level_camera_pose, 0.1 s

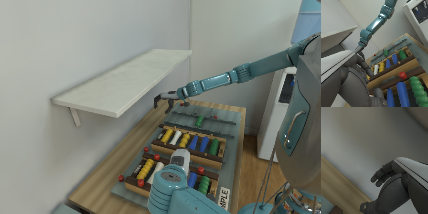R -28 497 835, -41 91 13, -85 -42 32, 50, tips 15 14 125, 21 80 126, 4 80 126. L 49 455 374, 15 92 36, -12 38 -92, 18, tips 17 -24 106, 17 -70 108, 6 -43 74. Base. Camera 618, -3 50 86, 100 6 0
R493624459459591513415458532050t500500500i500500500m500500500 L512614343515592536488538408018t500500500i500500500m500500500 B500500500

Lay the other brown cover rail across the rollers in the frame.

R483628458459590517418456536050 L512612339520590538492541409018
